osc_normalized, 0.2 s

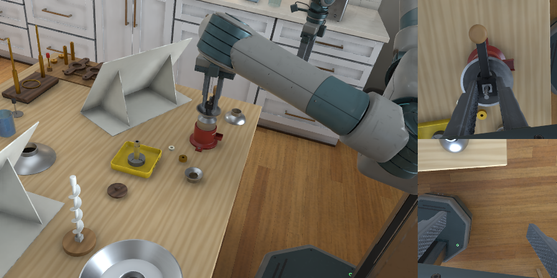R 419 -369 258, 0 0 -100, 0 -100 0, 128. L 622 -24 161, 0 0 -100, -98 -22 0, 28. Base. Camera 218 970 791, 29 -76 -59, -88 -45 14

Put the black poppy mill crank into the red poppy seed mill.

[0.000, 0.000, 0.000, 0.000, 0.000, 0.000, -1.00, 0.004, 0.004, -0.003, -0.001, -0.012, 0.000, 0.33, 0.000, 0.000, 0.000]
